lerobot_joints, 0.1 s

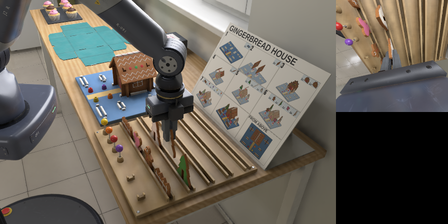R joints 3 46 85 0 49 56, 535 -27 90, 0 0 -100, 86 51 0, 7. Torso joints 521. Base. Camera 578 -691 620, -6 82 -57, 100 8 1
{"j1.pos": 3.4, "j2.pos": 46.2, "j3.pos": 85.1, "j4.pos": 0.3, "j5.pos": 48.7, "j6.pos": 55.6, "grip.pos": 6, "t1.pos": 520.8, "forward.pos": 0.0, "left.pos": 0.0, "turn_left.pos": 0.0}

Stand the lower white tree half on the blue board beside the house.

{"j1.pos": 3.3, "j2.pos": 41.5, "j3.pos": 83.9, "j4.pos": 0.3, "j5.pos": 54.6, "j6.pos": 55.7, "grip.pos": 5, "t1.pos": 520.7, "forward.pos": 0.0, "left.pos": 0.0, "turn_left.pos": 0.0}
